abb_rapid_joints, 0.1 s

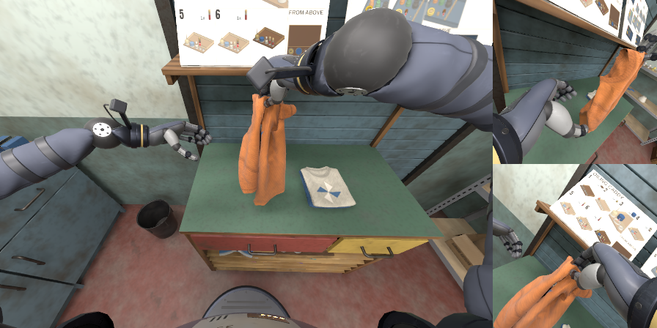R joints 108 40 -74 127 59 -82 71, 490 -49 1253, 41 14 -90, 86 29 43, 0, tips 15 47 121, 18 61 125, 4 58 125, -12 54 122, -27 55 109. L joints 79 69 -80 112 127 -33 21, 494 131 1116, -24 -81 -53, -95 31 -5, 68, tips 15 -5 124, 21 -88 125, 4 -88 125, -12 -89 121, -27 -90 109. Torso joints 721. Base. Head 0 47. Camera 130 0 1433, 68 0 -73, 0 -100 0
T_ROB_R: MoveAbsJ [107.8,39.7,-74.0,127.2,58.8,-82.0,71.3], vmax, fine, tool0;
T_ROB_R: g_MoveTo 0.0;
T_ROB_R: Set_thumb [14.7,46.8,121.0];
T_ROB_R: Set_index [17.6,60.8,125.3];
T_ROB_R: Set_middle [4.2,58.0,125.0];
T_ROB_R: Set_ring [-12.3,53.7,122.0];
T_ROB_R: Set_little [-27.2,55.1,109.3];
T_ROB_L: MoveAbsJ [78.6,69.0,-80.0,112.3,127.2,-32.7,21.4], vmax, fine, tool0;
T_ROB_L: g_MoveTo 67.8;
T_ROB_L: Set_thumb [15.2,-5.4,124.1];
T_ROB_L: Set_index [20.9,-88.4,125.0];
T_ROB_L: Set_middle [4.2,-88.1,125.3];
T_ROB_L: Set_ring [-12.2,-88.6,121.5];
T_ROB_L: Set_little [-27.5,-90.3,108.7];
Set_torso [721.4];
Set_base [0.0,0.0,0.0];
Set_head [-0.1,47.0];

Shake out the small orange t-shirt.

T_ROB_R: Set_thumb [19.7,74.7,104.3];
T_ROB_R: Set_index [19.6,38.4,116.1];
T_ROB_R: Set_middle [4.9,47.0,120.0];
T_ROB_R: Set_ring [-12.3,54.4,122.0];
T_ROB_R: Set_little [-27.0,55.1,109.4];
T_ROB_L: MoveAbsJ [75.7,66.8,-80.1,113.3,128.6,-26.1,24.4], vmax, fine, tool0;
T_ROB_L: Set_thumb [15.3,-5.2,124.1];
T_ROB_L: Set_middle [4.1,-88.7,125.2];
T_ROB_L: Set_ring [-12.3,-88.3,121.5];
